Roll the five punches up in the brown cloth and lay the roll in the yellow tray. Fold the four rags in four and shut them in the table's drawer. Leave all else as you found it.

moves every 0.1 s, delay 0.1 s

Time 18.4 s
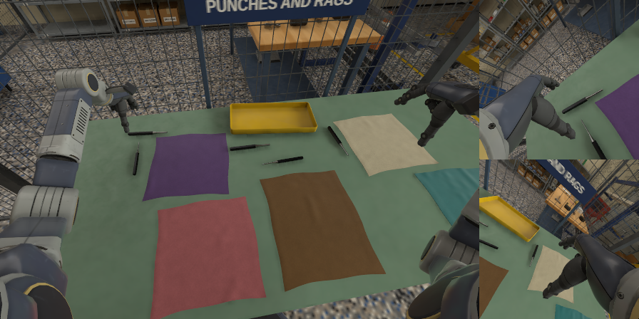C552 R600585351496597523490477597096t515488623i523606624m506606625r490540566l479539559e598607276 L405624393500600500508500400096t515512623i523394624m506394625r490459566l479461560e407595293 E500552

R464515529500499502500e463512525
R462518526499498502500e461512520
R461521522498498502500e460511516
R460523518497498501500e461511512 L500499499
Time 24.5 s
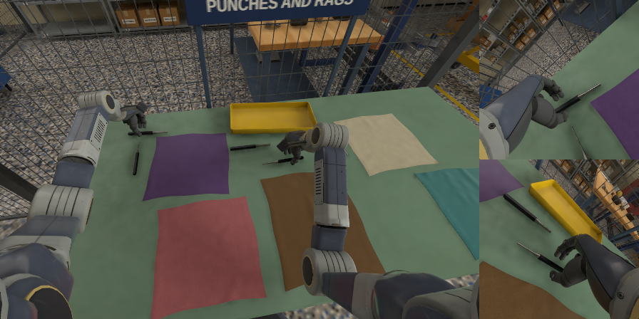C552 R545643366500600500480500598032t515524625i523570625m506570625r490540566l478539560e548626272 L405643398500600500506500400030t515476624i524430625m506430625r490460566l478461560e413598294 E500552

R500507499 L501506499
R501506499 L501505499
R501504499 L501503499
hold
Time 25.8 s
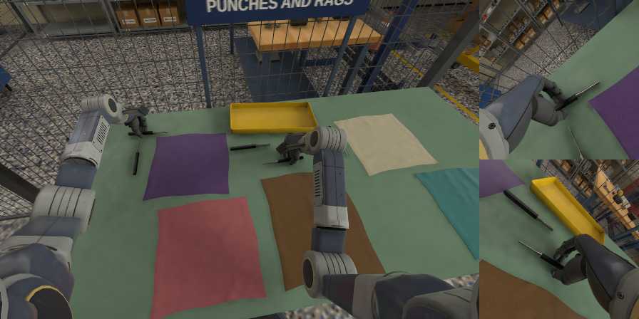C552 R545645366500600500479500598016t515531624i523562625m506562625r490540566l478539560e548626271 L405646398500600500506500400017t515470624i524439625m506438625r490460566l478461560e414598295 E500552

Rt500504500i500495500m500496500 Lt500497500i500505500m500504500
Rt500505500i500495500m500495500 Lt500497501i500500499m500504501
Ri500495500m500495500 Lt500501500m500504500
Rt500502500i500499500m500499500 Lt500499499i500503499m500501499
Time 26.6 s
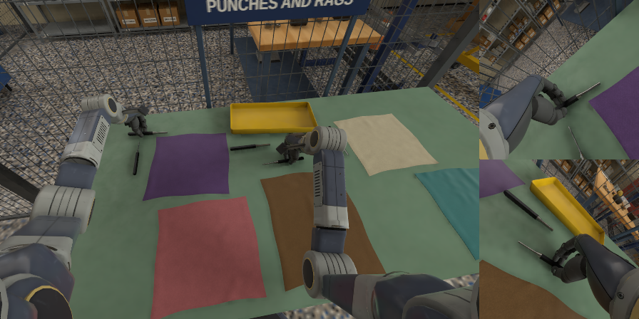C552 R545645366500600500479500598008t515534624i523557625m507557625r490540565l479539558e548626271 L405645398500600500506500400008t515467624i524443625m506443624r490460564l479461558e413598295 E500552

Rr500500497 Lt500494499i499504499m500501500r500500497l500500498
Rm500496499r500501498l500501498 Lr500500497l500500498
Lr500499498l500499498
hold
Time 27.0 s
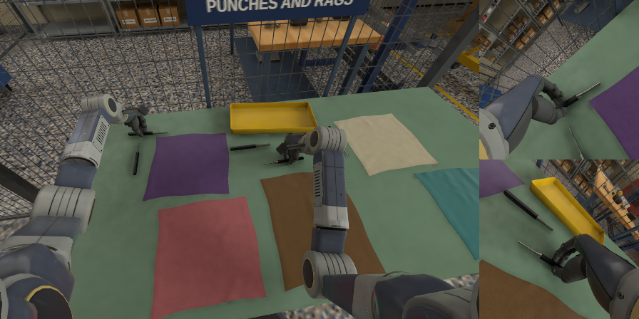C552 R545645366500600500480500598007t515534624i524557625m506556625r490541561l479540555e548626271 L405645398500600500506500400009t515467624i523443626m506443625r490460561l479460555e413598295 E500552

R501498499 L501498499
R501495499 L501495499
R500492499 L500491499t501493498i499506498m500502499
R500491499 L500489499m500503499
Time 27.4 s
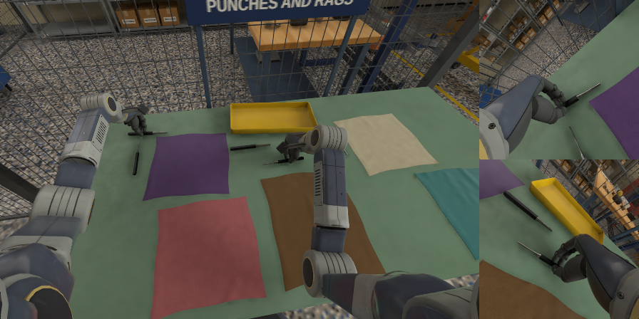C552 R545643366500600500480500598000t516539623i524554624m506554624r490541561l479540555e548626272 L405644398500600499506499400004t515464624i523446625m506444624r490459560l479459555e413598295 E500552

R501490499r499500499 L501489499
R501490499t500502500 L501489499t500498499i500501500
R501491499t499497502i500500501m500499501r500499505l500499505 L500490498t500497499i500501500m500501500r500499499
R500492499t499499502i500498501m500498501 L500492498t499501502i501501502m500502502r500501506l500502505
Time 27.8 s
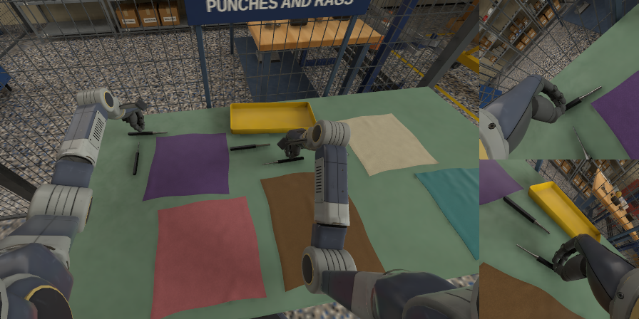C552 R545640366500600500479500598000t516542623i523553625m506553624r490540562l479540556e548625273 L405640398500600499506499400000t516460622i523448624m506446624r490459560l479459555e412597295 E500552

Rt499501501m500497501 L501495499i501501501r500501506
R501498499t500501500i500499500m500501500 L501497499t499500502m500503501l500501504
Rt501506498i499497499m500497499r500500499l500500499 Lt500496501
Rt501512496i499494498m500495497r500500497l501500497 Lt500498499i500501499
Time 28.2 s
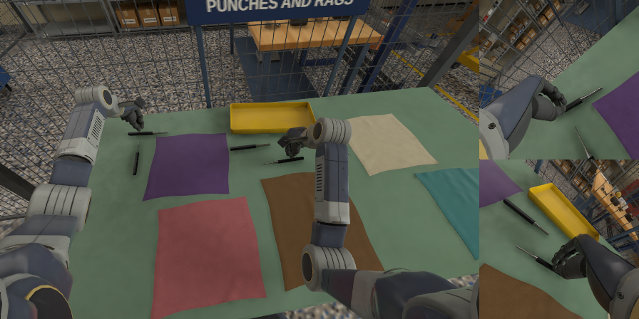C552 R545638366500600500479500598000t515542624i523552625m506551625r490540565l478539559e548625274 L405638398500600500506500400000t515460625i524449625m506449625r490460566l478461560e412597295 E500552

Rt501514495i498493497m500493497 Lt501492497i499504499m500504498r500500499l501500499
Rt500505498i500497499m500498499r500500497l501501497 Lt501490496i499505499r500500498l501500498
Rt500502500i500499500m500499500r500500497l501500497 Lt500497499i500496501m499506496
Rr500500497l500500498 Lt499515503i501479504m498512483
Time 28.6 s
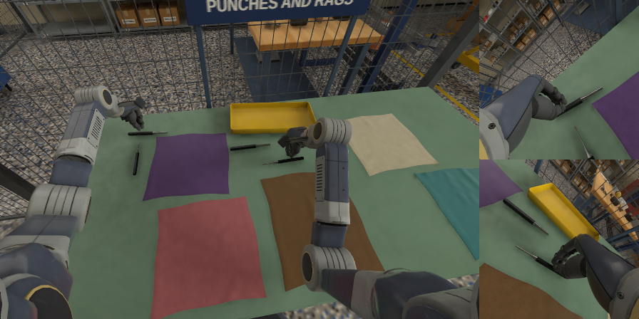C552 R545638366500600500479500598000t515542624i524552625m507551625r490540561l479540555e548625274 L405638398500600500506500400000t515459624i524448626m506451624r490460564l479461558e412597295 E500552

Rt500503499r500501498l500501498 Lt499534503i498459502m499513466
Ri499497499m499498499 Lt498545500i493457499m500505457r500500501l500500501
Rl500501500 Lt501537497i493467495m501496470r500500502
Lt501523496i494481495m501495486l500500502
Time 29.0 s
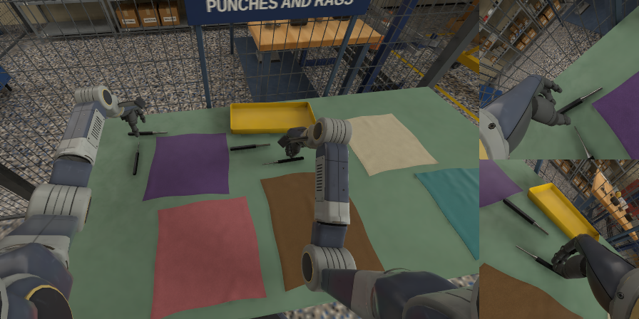C552 R545638366500600500479500598000t515542624i524551625m506551625r491541560l479541554e548625274 L405639398500600500506500400060t514504625i518400626m505459578r490460565l479461559e412597295 E500552

Rt500504499 Lt501511497i496491497
Lm501498497
Rl500499500 Li499499500
Lt500501500m500499498
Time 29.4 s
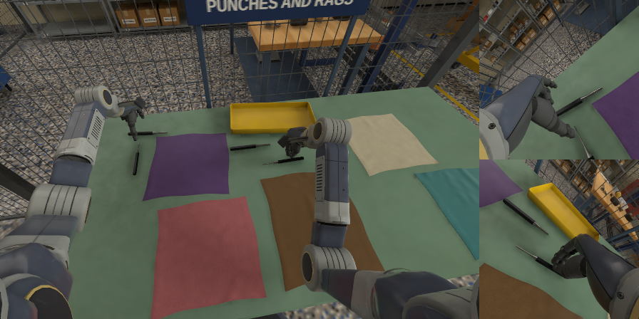C552 R545638366500600500479500598000t515542624i524551625m506551625r490541560l478540555e548625274 L405639398500600500506500400071t515512623i515394624m506457574r490460566l479461560e412597295 E500552

Rt500503499i499499500
Rt500495501i501509502m500495496r499501501
Rt499478504i500525504m499488481r499500502l501500501
Rt499466503i496543501m499488463r500500502l501500502
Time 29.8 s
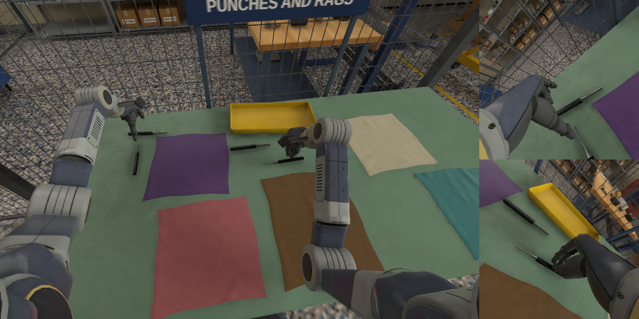C552 R545638366500600500479500598010t515530627i524568629m505541612r490541561l479540555e548625274 L405639398500600500506500400071t515512623i515395624m506457574r490460566l479461560e412597295 E500552

Rt499460499i494540497m500497457r500500502l500500502
Rt502469497m501503473r500500502
Rt501477495i495515495r500500502l500500502
Rm501502497r500500502
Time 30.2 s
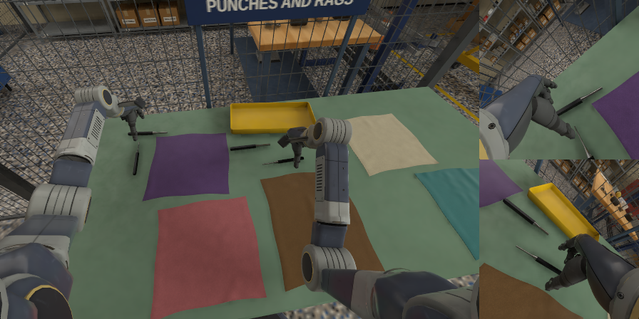C552 R545638366500600500479500598061t516494625i518597627m506541577r490541563l478540557e548625274 L405639398500600500506500400071t515512623i515395624m506457574r490460566l479461560e412597295 E500552

Rm501502497r500500502l500500502
hold
Rt500499500
Rr500499501l501499501
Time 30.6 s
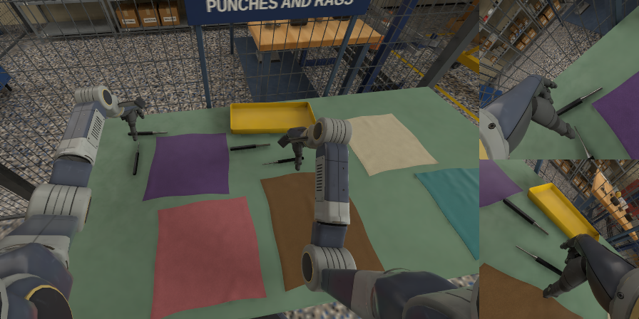C552 R545638366500600500479500598070t515488623i516601625m507543575r490541565l478540559e548625274 L405639398500600500506500400071t515512623i515395624m506457574r490460566l479461560e412597295 E500552

hold
hold
Rt500504501i499497500 Lt500496501i500504501
Rt500511501i499489500 Lt500489501i500512501
Rt500512501 Li500512501
